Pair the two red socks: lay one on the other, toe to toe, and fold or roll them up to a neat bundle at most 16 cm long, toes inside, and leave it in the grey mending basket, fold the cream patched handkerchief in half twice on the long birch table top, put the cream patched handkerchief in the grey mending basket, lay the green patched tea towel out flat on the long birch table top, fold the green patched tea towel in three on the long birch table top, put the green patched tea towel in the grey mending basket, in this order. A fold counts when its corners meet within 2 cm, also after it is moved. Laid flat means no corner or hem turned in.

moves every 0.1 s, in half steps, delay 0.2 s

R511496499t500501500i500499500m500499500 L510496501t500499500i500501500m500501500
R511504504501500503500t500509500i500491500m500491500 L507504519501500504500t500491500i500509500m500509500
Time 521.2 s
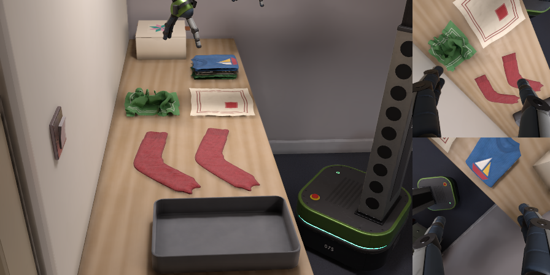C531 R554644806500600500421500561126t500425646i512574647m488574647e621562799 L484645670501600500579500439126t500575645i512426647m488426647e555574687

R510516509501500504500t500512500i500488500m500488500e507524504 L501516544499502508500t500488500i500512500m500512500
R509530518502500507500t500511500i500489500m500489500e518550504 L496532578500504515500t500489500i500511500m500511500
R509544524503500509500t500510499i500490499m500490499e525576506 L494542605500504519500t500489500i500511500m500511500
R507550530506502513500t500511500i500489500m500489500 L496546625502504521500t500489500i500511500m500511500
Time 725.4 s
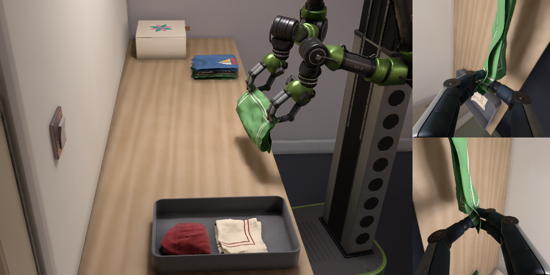C531 R545675629431571484431429483000t500485643i512498644m488497645e611647708 L558675573431571484569571516000t500512644i512500646m488499645e669639589

B506535515
B505526511
B503515506
B502507503
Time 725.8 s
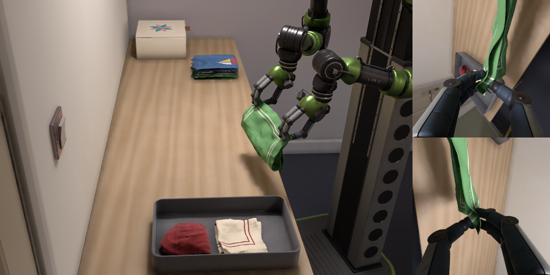C531 R547675604432571480432429479000t500485643i512498644m488497645e609647688 L564675549432571480568571520000t500512644i512500646m488499645e673639571

B505510507
B511523516
B517537525
B521548532
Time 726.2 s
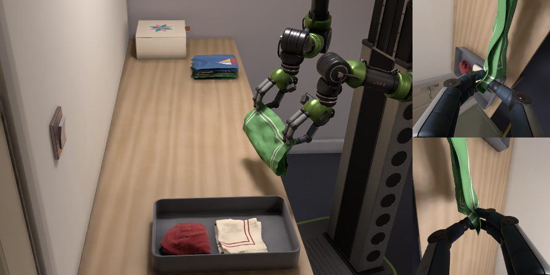C531 R548675598432571479433429479000t500485643i512498644m488497645e608647682 L565674544432570479567571521000t500512644i512500646m488499645e674639566

B524555536
R500500490 B525556537
B523552534
B520544530
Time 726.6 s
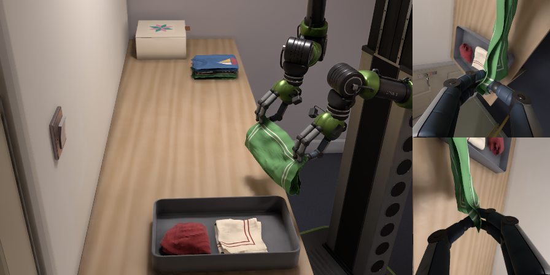C531 R548675570435571473435429473000t500485643i512498644m488497645e600647658 L570675517435571473565571527000t500512644i512500646m488499645e677639551

B515533523
B509519514
hold
hold
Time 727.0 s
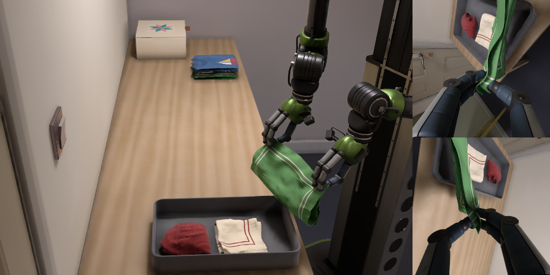C531 R551675541437571468438429467000t500485643i512498644m488497645e595647635 L577675490437571468563571533000t500512644i512500646m488499645e681639533

hold
hold
hold
hold
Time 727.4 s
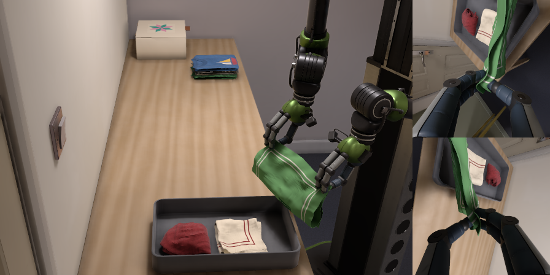C531 R551675540437571467438429467000t500485643i512498644m488497645e595647633 L578675489437570467562571533000t500512644i512500646m488499645e681639531

hold
hold
hold
hold
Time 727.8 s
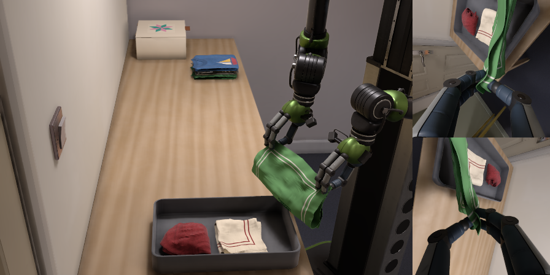C531 R551675539437571467438429466000t500485643i512498644m488497645e595647633 L578675488437571467562571533000t500512644i512500646m488499645e681639532

hold
hold
hold
R487500491500494500500 L498500498500494500500
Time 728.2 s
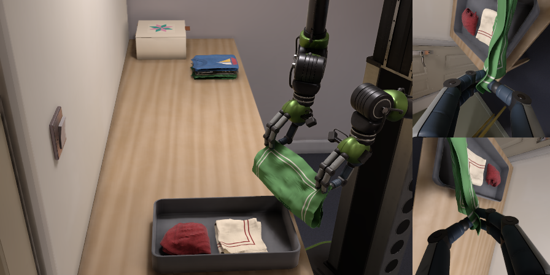C531 R551675539437571467438429467000t500485643i512498644m488497645e595647632 L578675489437570467562571533000t500512644i512500646m488499645e681639532

R472500479500486500500 L493500495500486500500
R446502461500474500500 L487502491500474500500
R426502445500466500500 L482504486500466500500
R411504433500458500500 L478504484500458500500
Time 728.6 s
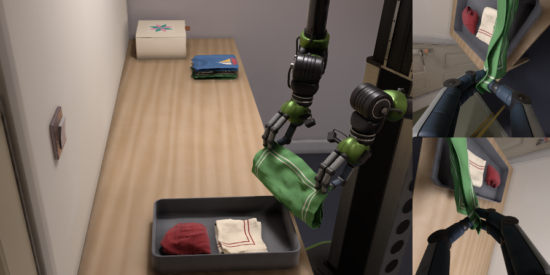C531 R549675538439571465439429465000t500485643i512498644m488497645e595647631 L578675488438571465561571535000t500512644i512500646m488499645e681640531

R406504427500456500500 L474504485500456500500
R408504423500454500500 L472504487500454500500
R409502421500454500500 L471504489500454500500
R413502421500454500500 L467502493500454500500
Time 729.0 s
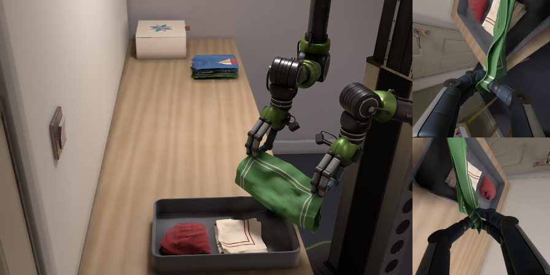C531 R536676527448571452448429452000t500485643i512498644m488497645e593648619 L575675485448571452552571548000t500512644i512500646m488499645e676642526

R415502418500454500500 L465502494502454500500
R419502416500454500500 L461504494500454500500
R421502414500454500500 L461504496500454500500
R423502414498454502500 L457504496500454500500
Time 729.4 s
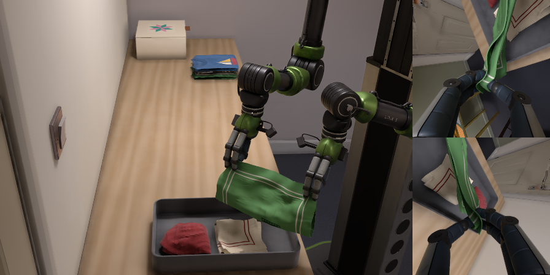C531 R521677513463571440462430440000t500485643i512498644m488497645e583648604 L569676483463571440537571560000t500512644i512500646m488499645e666646521

R425502413498454502500 L456502499500454500500
R431502413500454500500 L452502499500454500500
R433502412500454500500m500485491 L450504499500456502500
R439504414500456500500 L448510499500458502500
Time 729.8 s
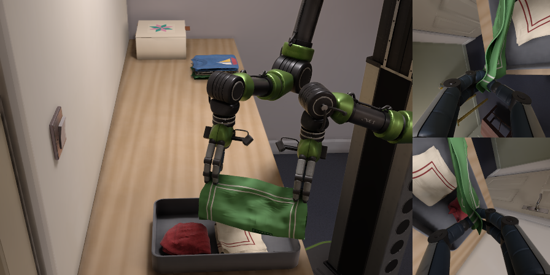C531 R507677497481571432480429432000t500485643i512498644m488497645e569643589 L562677482481571432520571568000t500512644i512500646m488499645e652648518

R446510423500462502500 L452518501500460502500
R462524446500472502500 L462542504500470500500
R479540472500482500500 L477568508502480500500
R492550501500490500500 L490582517
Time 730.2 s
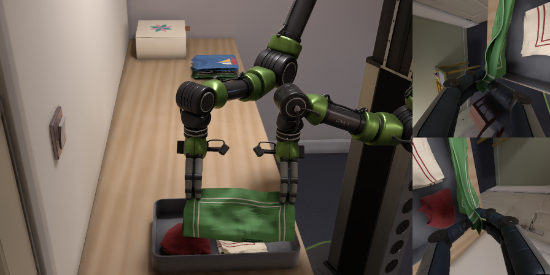C531 R497679482499571429499429429000t500485643i512498644m488497645e554632574 L554679481498571429502571571000t500512644i512500646m488499645e638648517

R498552522 L495580529
R498548542504500502500 L499566544504500502500
R498542559506500501500 L498554561506502501500
R495542569510500501500 L497548569510500501500
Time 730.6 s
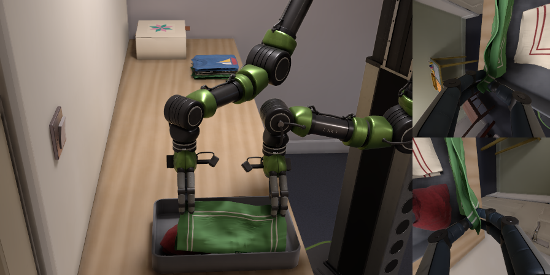C531 R494686480505571430505429429000t500485643i512498644m488497645e550628570 L550691483505571430495570571000t500512644i512500646m488499645e634648516

R495544573510500501500 L495550571512500501500
R497548569510500501500 L495552567512500503500
R498550561510500501500 L496552559510500503500
R499550550510500501500 L499548550510500501500
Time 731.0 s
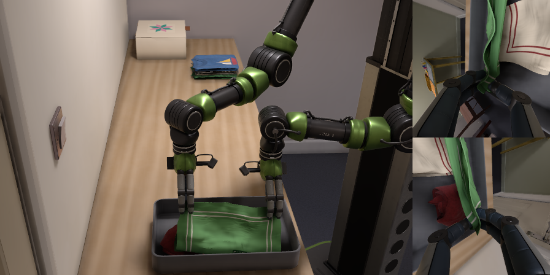C531 R493694490505574433505433426000t500485643i512498644m488497645e552631575 L550701494505574433495567574000t500512644i512500646m488499645e634648517

R498546538508500501500 L500542540508500501500
R499538530506500501500 L501532528
R500526520 L502524520504500502500
R501514512
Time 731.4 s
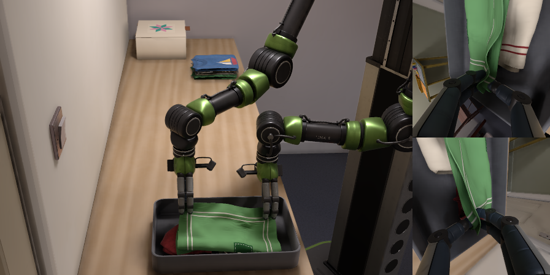C531 R492703499505578437505437423000t500485643i512498644m488497645e553634579 L549709503505578437495563577000t500512644i512500646m488499645e633648518

hold
L502500502
hold
hold
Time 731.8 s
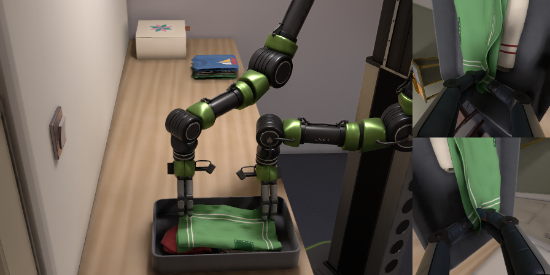C531 R492707502504579438506438422000t500485643i512498644m488497645e553634580 L549713506504579438494562579000t500512644i512500646m488499645e633648518

hold
hold
R504496500
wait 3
R502498502
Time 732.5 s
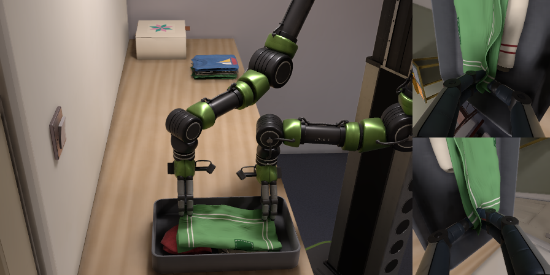C531 R492706502504579438506438422000t500485643i512498644m488497645e553634580 L549713506504579439494562579000t500512644i512500646m488499645e633648518

Lt500479489
Rt500514494i500494495m500494495 L502498500t500485493i500510494m500508495
R502496500t500503499i500510500m500510500 L504496498t500499499i500493499m500493500
R502496498t500495502i500519502m500519502 L504494496t500508501i500482500m500483501
R502494496t500492502i500522502m500522502 L504492496t500511502i500480500m500481501
R501494494t500492503i500518502m500518502 L501492494t500511502i500484501m500484501
R503492494502502500500t500496501i500508501m500508501 L501492494t500505501i500493501m500493501
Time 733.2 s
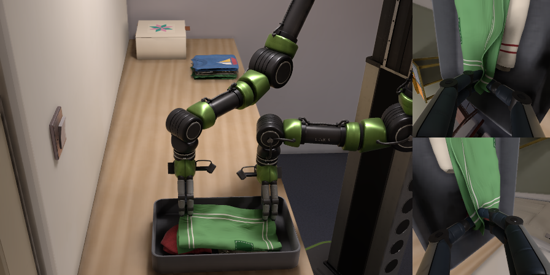C531 R492706502504579438506438422002t500486643i512505644m488505645e553634580 L549712505504579439494562579002t500512643i512494646m488493645e634648518

R503494494 L501492494500500498500t500501500m500499500
R501494494i500499500m500499500 L503490494m500501500
R493494495 L510492495t500499500
R485494495 L520492496
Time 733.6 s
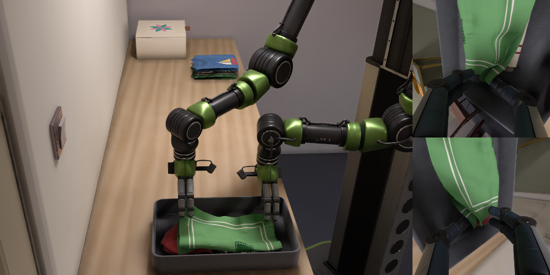C531 R492705500504579439505439421026t500478645i512521647m488521647e553634579 L549711504504579439495561579026t500522645i512479647m488479647e634648518

R472494497 L534494500
R462492498 L542492502
R462476498504500500500 L543480504504500502500
R470456499508500501500 L533460505510502501500
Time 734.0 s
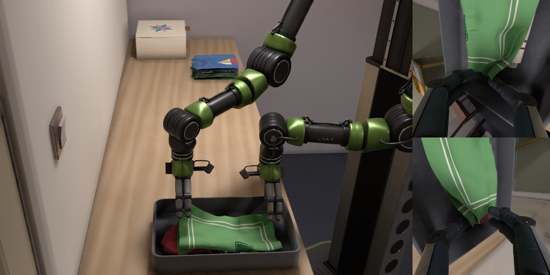C531 R490705499504579439505439421025t500478645i512520646m488520647e551632577 L552710503505579439495561579024t500521645i512479647m488480646e636648518

R486434497514502501500 L522434498516504502500
R501420494520504502500 L511416489521508504500
R516410482522510502500 L507402473523516506500
R527410473522514502500 L504398459525522507500
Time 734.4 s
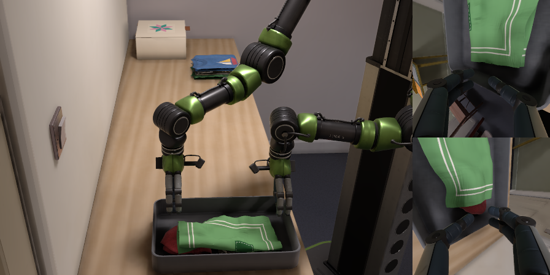C531 R484699499504582442505442419025t500478645i512520646m488520647e546628574 L557704504503582443495557582024t500521645i512480647m488480646e643649517

R527426471520516500500 L504412457521522508500
R524444475516512498500 L502432464517518506500
R515466486 L502460480
hold
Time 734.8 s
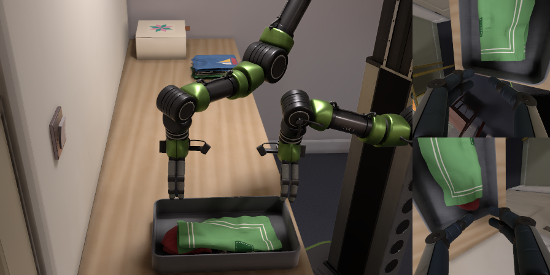C531 R487685496499588453499453412025t500478645i512520646m488520647e547625569 L558688499494589455502545589024t500521645i512480647m488480646e645649517

L500494500500502500500
hold
L502498502500500500500
hold
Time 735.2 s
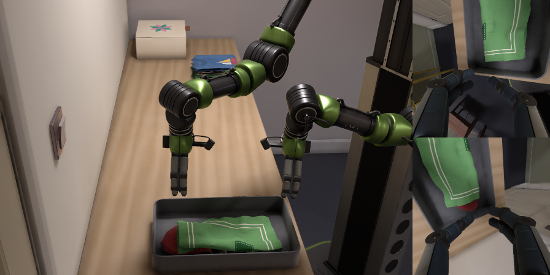C531 R489681494499590457496457410025t500478645i512520646m488520647e547624566 L558683496491591459506541591024t500521645i512480647m488480646e644649517

hold
R497502514496500500500 L503500506
R493504531492500501500 L501498514498502500500
R488512562486498501500 L503496526496504498500
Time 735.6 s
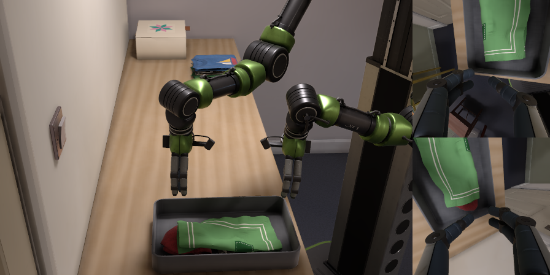C531 R489681494499590456496456410025t500478645i512520646m488520647e547624566 L558683496491591459506541591024t500521645i512480647m488480646e644649517

R483516588480496502500 L502492538492506499500
R479524609474496503500 L503492548492508499500
R476528617470496501500 L503490552490510499500
R478538617466494502500 L506492554490510499500
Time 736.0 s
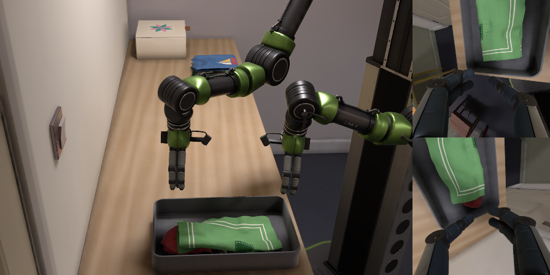C531 R487683504499586449498449414025t500478645i512520646m488520647e549630574 L558683500490590457509544589024t500521645i512480647m488480646e645649517

R478548613464494500500 L506494554490510499500
R481556605464494500500 L506496556490512499500
R482558594466496500500 L505496552490512499500
R486550576472498501500 L505498544
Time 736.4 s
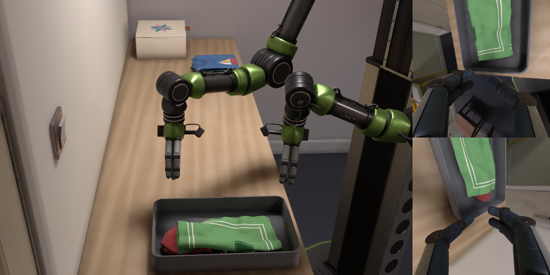C531 R483690523501574433501433426025t500478645i512520646m488520647e555639591 L559681509488587452514549586024t500521645i512480647m488480646e646649517

R492536555480498500500 L503498530496506498500
R495520531488498501500 L502498518
hold
hold
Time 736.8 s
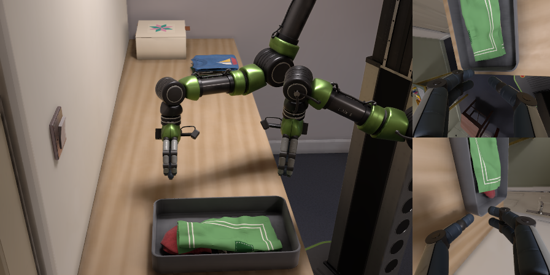C531 R480697535502562422502422438025t500478645i512520646m488520647e559642600 L559681516486585449519553583024t500521645i512480647m488480646e646649517

hold
hold
hold
L502500500
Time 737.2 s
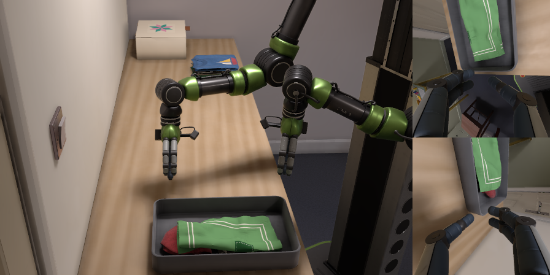C531 R480698536503561421502421439025t500478645i512520646m488520647e559642601 L559681516486585449519553583024t500521645i512480647m488480646e645649517

hold
hold
hold
hold
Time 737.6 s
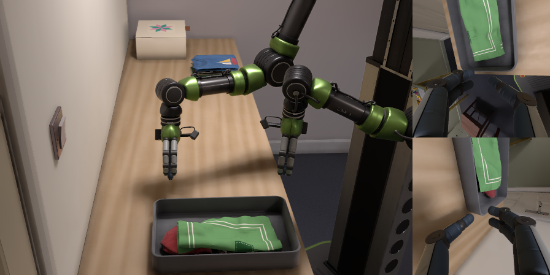C531 R480698536503561421502421439025t500478645i512520646m488520647e559642601 L559681516486585449519553583024t500521645i512480647m488480646e645649517

hold
hold
hold
hold
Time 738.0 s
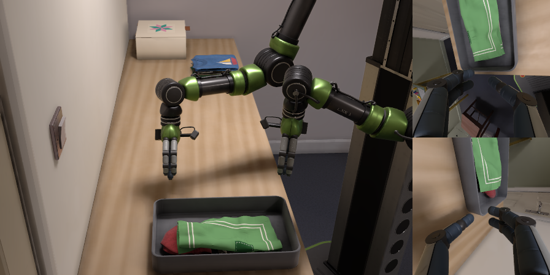C531 R480698536503561421502421439025t500478645i512520646m488520647e559642601 L559681516486585449519553583024t500521645i512480647m488480646e645649517

done
